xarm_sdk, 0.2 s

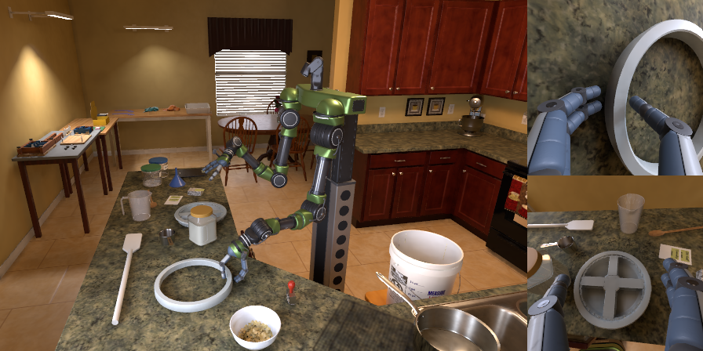R 558 -234 1164, 77 0 -64, 0 -100 0, 126, tips 0 -75 146, 12 74 147, -12 74 147. L 611 425 942, 39 28 -88, 92 -16 36, 39, tips 0 29 146, 12 -28 146, -12 -26 145. Base. Camera 921 1649 1859, -32 -88 -35, -94 34 1
right.set_servo_cartesian([557.9, -234.4, 1164.1, -179.7, -50.1, -0.2])
right.set_gripper_position(850)
right.move_thumb(0.0, -74.9, 145.6)
right.move_index(11.5, 73.6, 146.7)
right.move_middle(-11.5, 73.6, 146.7)
left.set_servo_cartesian([611.2, 424.8, 941.6, 157.6, -18.8, 87.6])
left.set_gripper_position(261)
left.move_thumb(0.0, 28.8, 145.6)
left.move_index(11.5, -28.2, 146.3)
left.move_middle(-11.5, -25.8, 145.3)
base.move(0.0, 0.0, 0.0)

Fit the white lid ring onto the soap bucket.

right.set_servo_cartesian([558.5, -234.2, 1163.8, -179.8, -50.1, -0.2])
left.set_servo_cartesian([611.8, 424.2, 938.4, 157.7, -18.7, 87.6])
left.set_gripper_position(270)
left.move_thumb(0.0, 29.2, 144.8)
left.move_index(11.5, -28.3, 146.3)
left.move_middle(-11.5, -28.8, 147.3)
base.move(-0.1, 0.0, 0.0)
